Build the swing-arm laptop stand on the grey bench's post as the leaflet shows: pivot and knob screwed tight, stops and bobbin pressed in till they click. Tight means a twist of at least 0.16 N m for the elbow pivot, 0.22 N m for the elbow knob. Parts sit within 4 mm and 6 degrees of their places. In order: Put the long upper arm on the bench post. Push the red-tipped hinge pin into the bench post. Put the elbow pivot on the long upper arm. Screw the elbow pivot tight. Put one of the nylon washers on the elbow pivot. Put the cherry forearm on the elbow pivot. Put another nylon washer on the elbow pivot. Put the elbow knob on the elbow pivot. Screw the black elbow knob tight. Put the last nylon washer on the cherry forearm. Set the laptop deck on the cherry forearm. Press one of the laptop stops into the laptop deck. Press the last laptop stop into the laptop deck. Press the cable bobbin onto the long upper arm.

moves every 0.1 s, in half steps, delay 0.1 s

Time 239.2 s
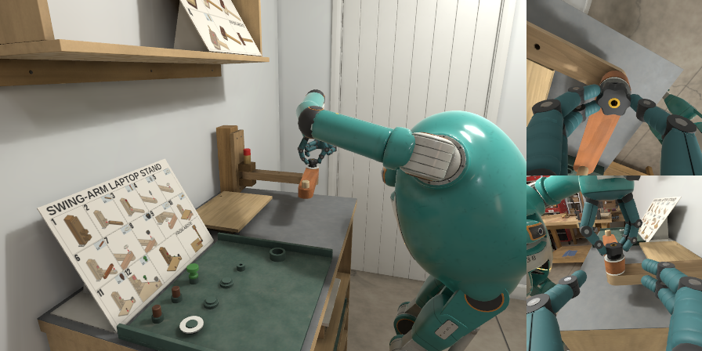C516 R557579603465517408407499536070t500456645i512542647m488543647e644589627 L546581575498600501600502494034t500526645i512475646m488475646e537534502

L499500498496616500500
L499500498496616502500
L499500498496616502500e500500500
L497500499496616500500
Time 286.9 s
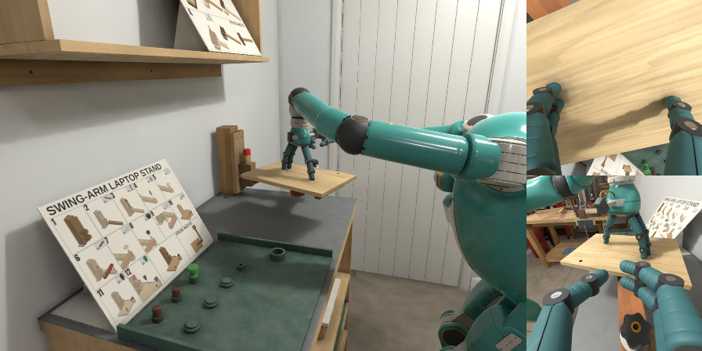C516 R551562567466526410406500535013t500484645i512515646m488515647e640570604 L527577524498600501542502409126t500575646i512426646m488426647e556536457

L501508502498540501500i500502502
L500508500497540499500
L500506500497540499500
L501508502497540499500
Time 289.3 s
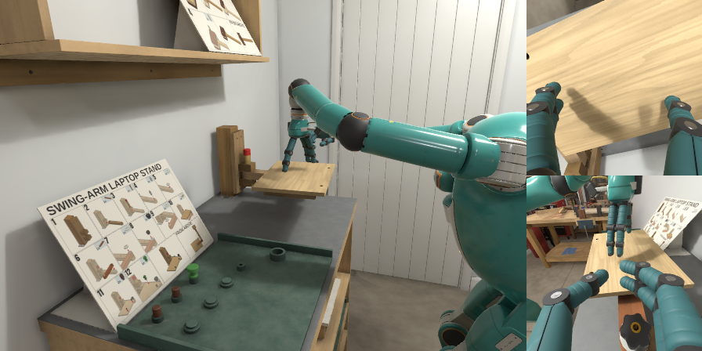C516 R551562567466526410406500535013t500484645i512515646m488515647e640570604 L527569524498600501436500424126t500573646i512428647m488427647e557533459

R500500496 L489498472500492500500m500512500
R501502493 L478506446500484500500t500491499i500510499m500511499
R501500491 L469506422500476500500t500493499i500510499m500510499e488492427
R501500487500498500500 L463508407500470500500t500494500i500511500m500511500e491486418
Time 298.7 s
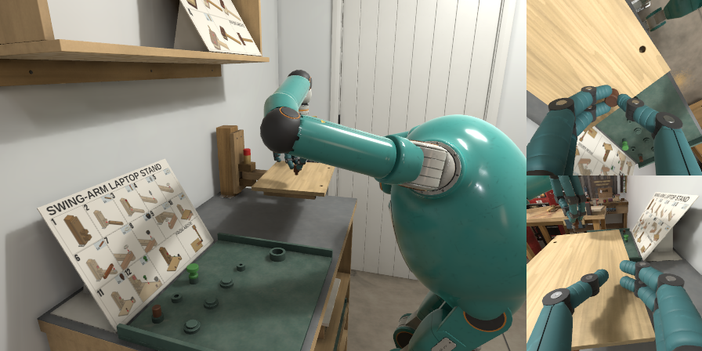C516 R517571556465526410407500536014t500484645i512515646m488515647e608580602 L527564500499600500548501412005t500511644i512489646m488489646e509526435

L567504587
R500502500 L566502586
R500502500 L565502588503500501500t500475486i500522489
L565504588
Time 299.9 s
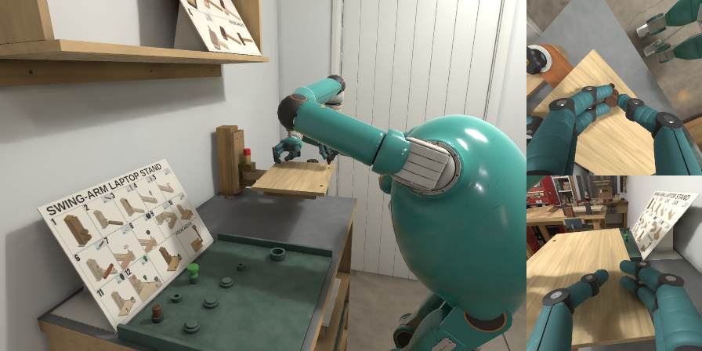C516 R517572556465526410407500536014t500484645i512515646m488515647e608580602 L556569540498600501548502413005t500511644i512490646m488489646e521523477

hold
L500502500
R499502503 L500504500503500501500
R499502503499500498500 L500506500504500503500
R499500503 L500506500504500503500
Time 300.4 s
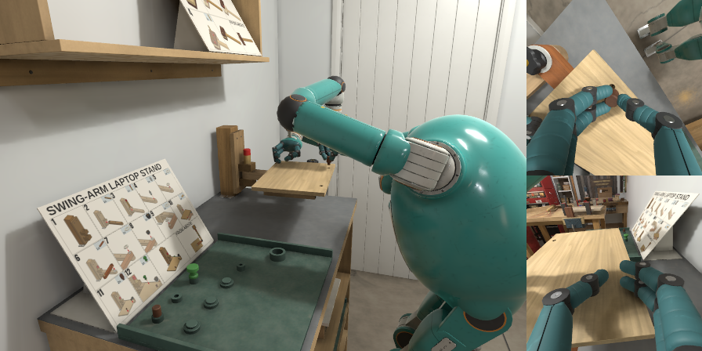C516 R517573556465526410407500536014t500484645i512515646m488515647e608580602 L556569540497600502548503413005t500511644i512490646m488489646e520524476

L501508502505500502500
R499500503 L501508502505500502500
L500508500
R497500504 L500508500
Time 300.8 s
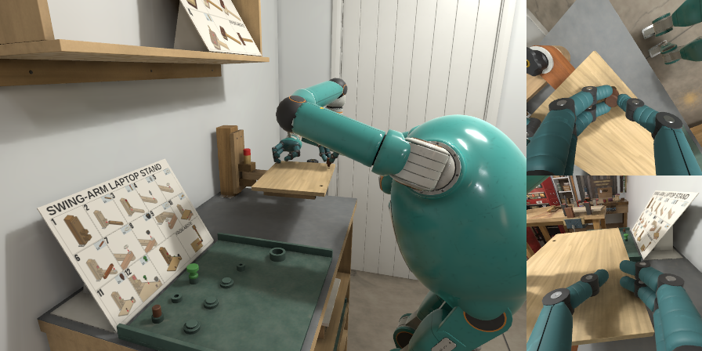C516 R517573557466526410407501536014t500484645i512515646m488515647e608580602 L556571540496600505548507413005t500511644i512490646m488489646e520524476

R497502504 L500508500501500502500e501494497
L500506500e501494497
R499500503 L502504499
L502508499
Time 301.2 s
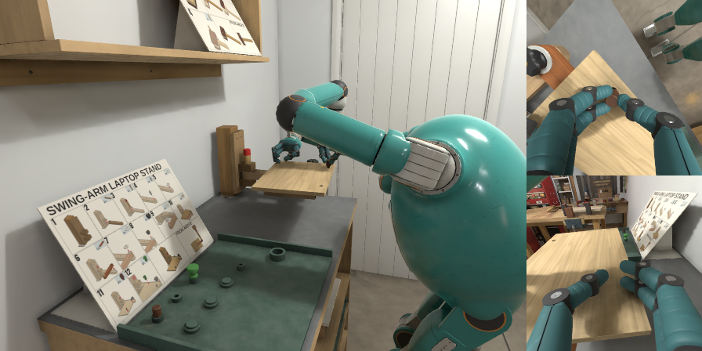C516 R516573557466526410407501536014t500484645i512515646m488515647e607580602 L556573540495600506548507413005t500511644i512490646m488489646e520524475

R499500503 L502508499
R499502503 L504504494
L505502491
R498502501 L505504491
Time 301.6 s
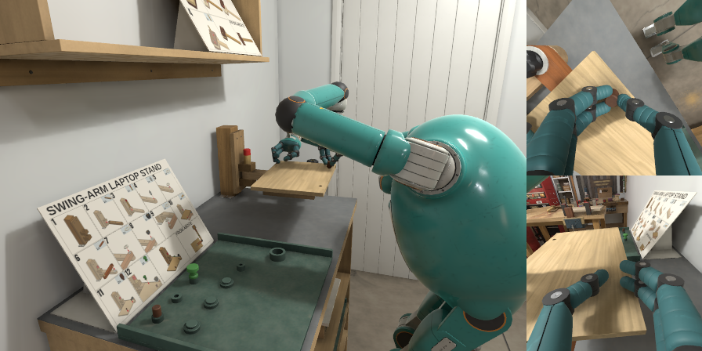C516 R516573558466526410407501536014t500484645i512515646m488515647e607580602 L557574539495600506548507413005t500511644i512490646m488489646e519525475

R498504501 L504506494
R500504500 L501508497
R500504500 L500510500
R500504500 L500512500
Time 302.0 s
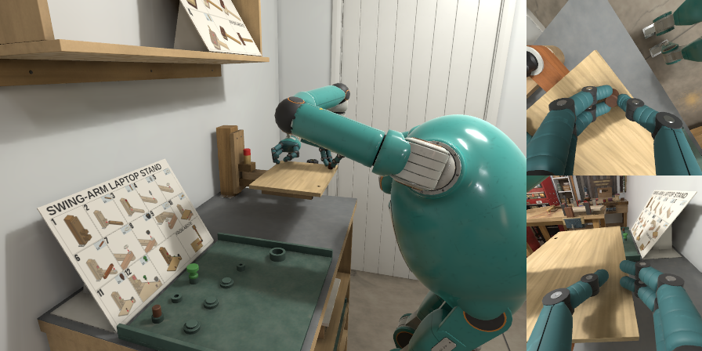C516 R516574558466526410407500536014t500484645i512515646m488515647e607580601 L558575538495600506548507413005t500511644i512490646m488489646e519525475

R500504500 L500514500
R500506500 L498516501
R498508501 L498518501
R498510501 L498518501
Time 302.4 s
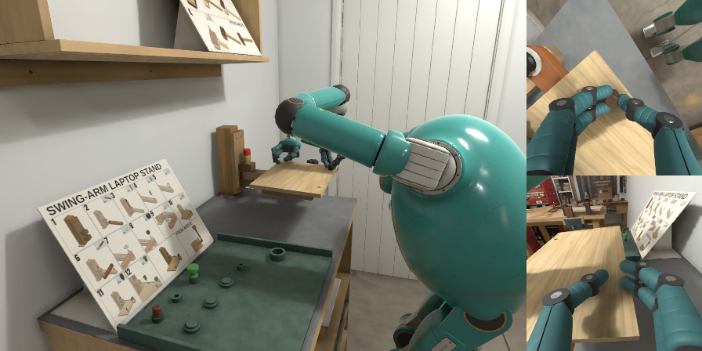C516 R516574558465525410407500536014t500484645i512515646m488515646e607580601 L558576538495600506548508413005t500511644i512490646m488489645e519526475

R498510501m500501500 L498518501
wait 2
R499508503m500501501 L496512502t500481490i500516493m500516493
R499504503 L496506502t500493497i500505498m500506498
R498498501m500501501 L498502501t500501500i500499500m500499500
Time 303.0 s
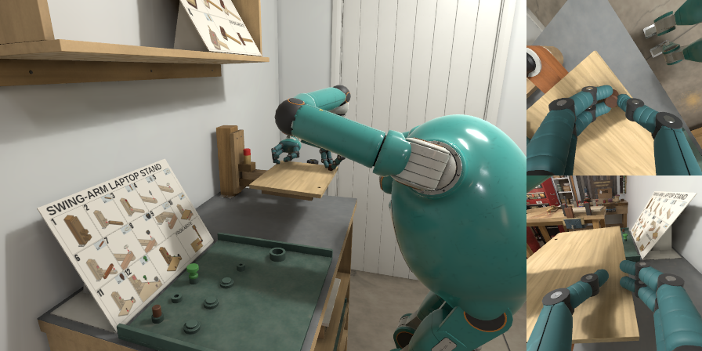C516 R516574558465525410407500536014t500484645i512515646m488515646e607580601 L558576538495600506548508413005t500511644i512490646m488489645e519526475

R498494501 L498496501t500502500i500498500m500498500
R500492500 L497492499t500502500i500498500m500498500
R500490500 L499490498
hold
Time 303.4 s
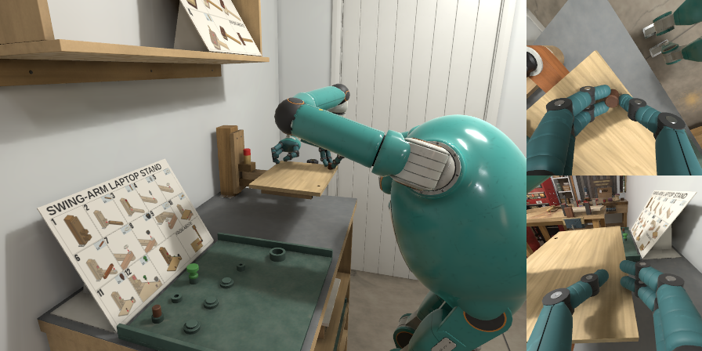C516 R516573558466526410407501536014t500484645i512515646m488515647e607580602 L557575538495600506548507413011t500514644i512487646m488486646e519525475

hold
hold
Rm500500499 L500486500
L499472498
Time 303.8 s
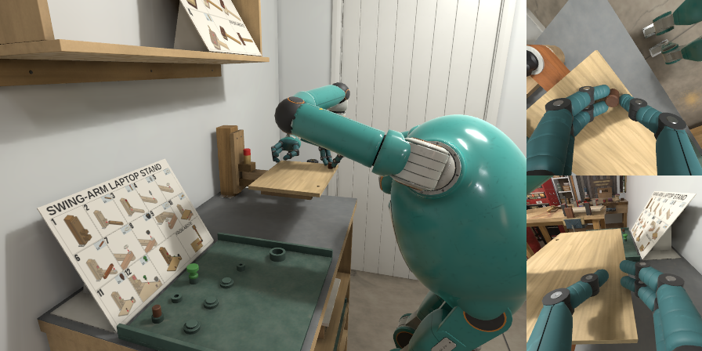C516 R516572558466526410407501536014t500484645i512515646m488515647e607579601 L558574538495600506548507413012t500515644i512486646m488485646e519525475

L489464487
L476464469t500501500i500498500m500499500
L459478444499500498500t500502501
L445494424i500498500m500499501
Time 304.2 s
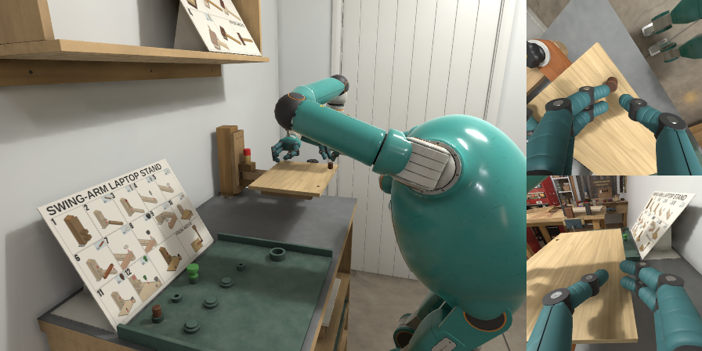C516 R516572558466526410407500536014t500484645i512515646m488515646e607579601 L555567535495600506548507413012t500515644i512486646m488485646e518522471

L437502413t500502501m500499501e465506401
L436502411497500499500i500499500
L436502411
L437502413
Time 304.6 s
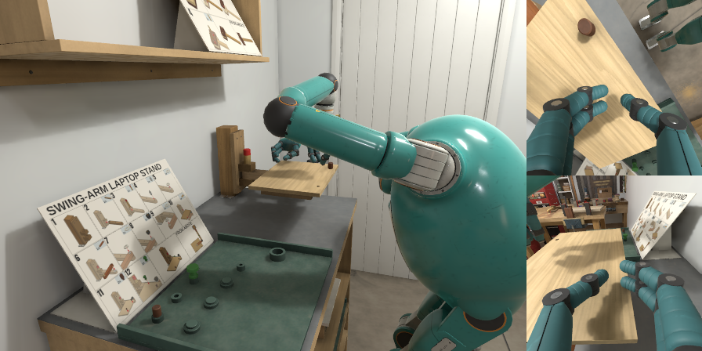C516 R516572558466526410407501536014t500484645i512515646m488515646e607579602 L541567514496600505548506413016t500517645i512484646m488484647e510524444

L436502414497500499500
L437502413
L437502413497500499500
L437502413
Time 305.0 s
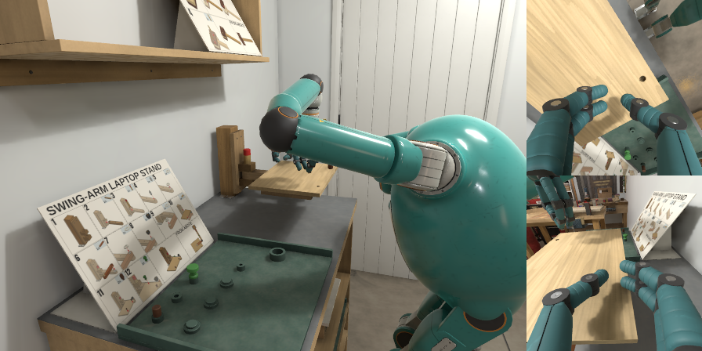C516 R516572558466526410407500536014t500484645i512515646m488515646e607579602 L527567495497600505548506413016t500517645i512484646m488484647e510528421

L437502413497500499500e530504401
L437504413e535502407
L435508416497498499500e537502417
L433514417t500505500i500496500m500496500
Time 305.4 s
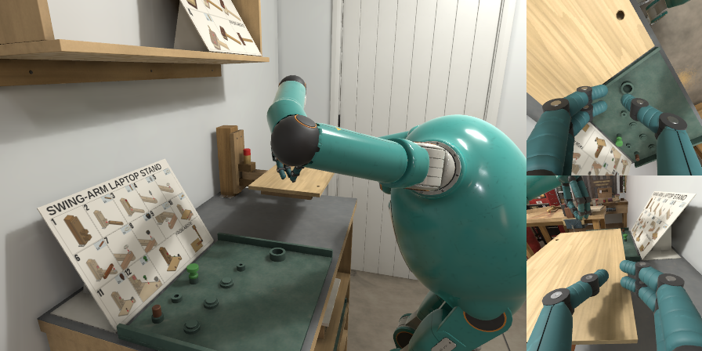C516 R516572558466526410407500536014t500484645i512515646m488515646e607579601 L514568475498600504548505413016t500517645i512484646m488484647e517529400

L429518419497500499500t500509500i500492500m500492500
L429524423
L428530426t500504500
L427534429497500499500
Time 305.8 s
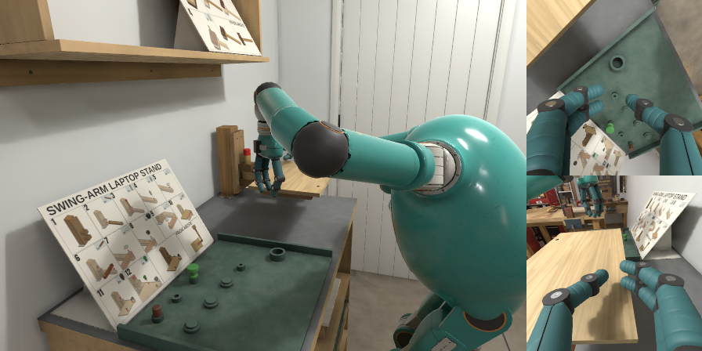C516 R516572558466526410407501536014t500484645i512515646m488515646e607579601 L499572458498600503549503413031t500525645i512477646m488477647e526530387

L428536430
L426540431
L427540433
L425540434498500501500
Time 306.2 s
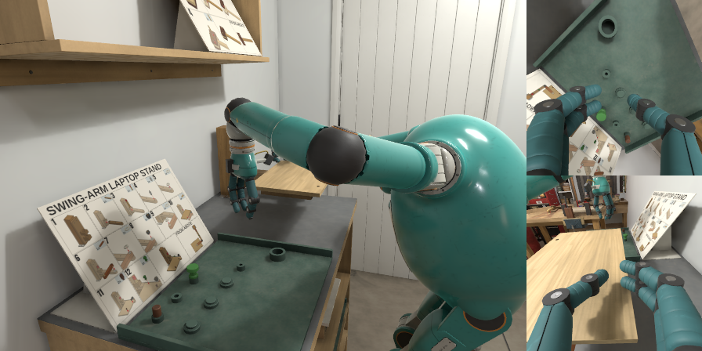C516 R516572558466526410407501536014t500484645i512515646m488515646e607579601 L483580442499600502549502413032t500525645i512476646m488476647e529531383

L425540434497500499500
L427542433
L427542433
L428540435500500500500e483516515
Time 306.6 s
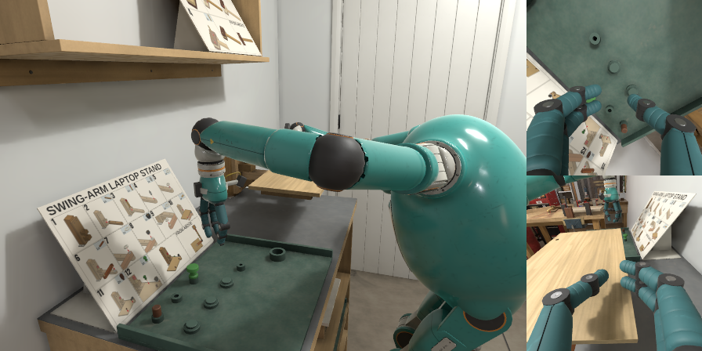C516 R516572558466526410407501536014t500484645i512515646m488515646e607579601 L466589427500600501549501413032t500525645i512476646m488476647e527535384

L428540435e476518523
L426538436498500501500e470524530
L431538440
L441532447498500501500
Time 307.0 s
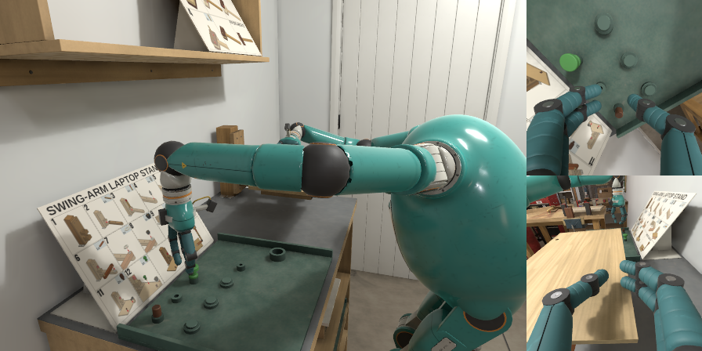C516 R516572558466526410407501536014t500484645i512515646m488515646e607579602 L451597412501600501549501413032t500525645i512476646m488476647e520540391

L457524461
L473514477498500501500
L488506493
hold
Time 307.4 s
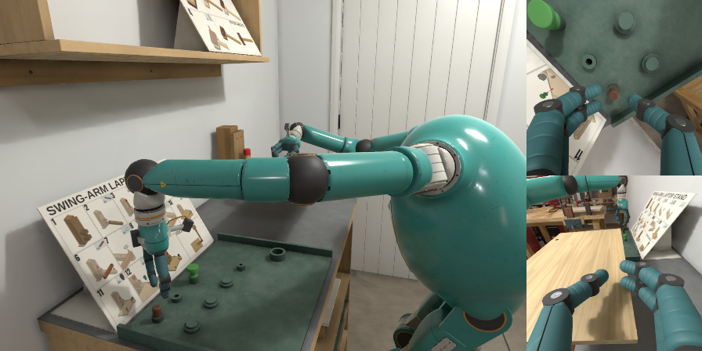C516 R516572558466526410407501536014t500484645i512515646m488515646e607579602 L442602404501600500549500413032t500525645i512476646m488476647e516544397

hold
hold
L493510495t500497500i500502500m500503500
L488522490t500495499i500503500m500504499
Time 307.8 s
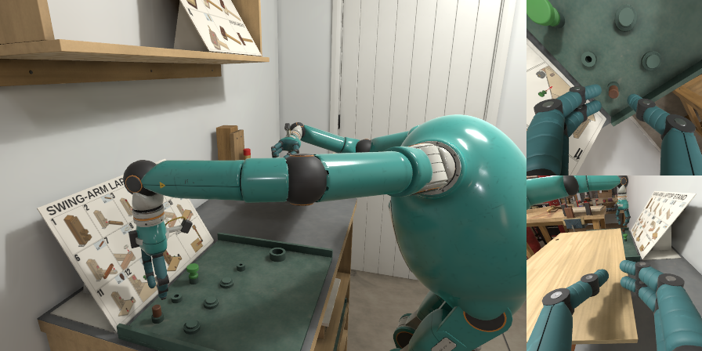C516 R516572558466526410407500536014t500484645i512515646m488515646e607579602 L442602404500600500549500413032t500525645i512476646m488476647e515545397

L487536491t500498500i500502500m500502500
L488544493t500495499i500504499m500504499
L493540495t500501500i500501500m500500501
L497530499m500499500
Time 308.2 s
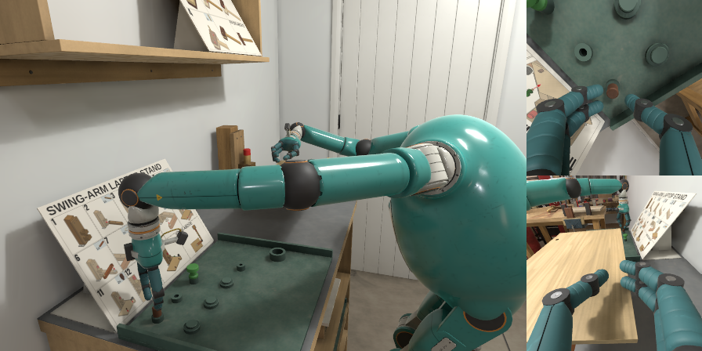C516 R516572558466526410407501536014t500484645i512515646m488515646e607579602 L439610402500600500549500413024t500521645i512479646m488480646e513549400

L500516500t500502501i500499501
hold
L500500500
Lt500496500i500504500m500504500
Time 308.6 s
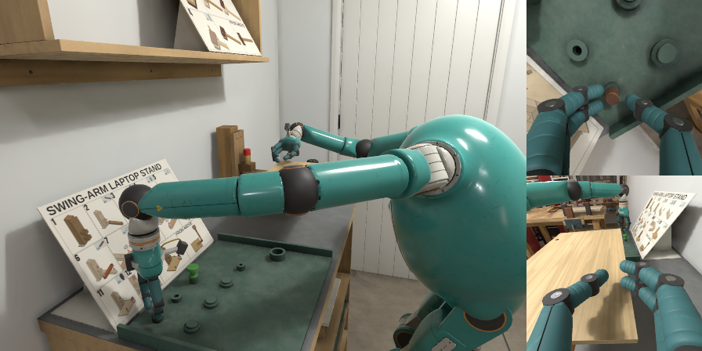C516 R516572558466526410407501536014t500484645i512515646m488515646e607579602 L439613402500600500549500413027t500523646i512479647m488478646e513550400

Lt500495500i500505500m500505500
Lt500495500i500505500
Lt500495500i500505500m500505500
Lt500495500i500505500m500505500
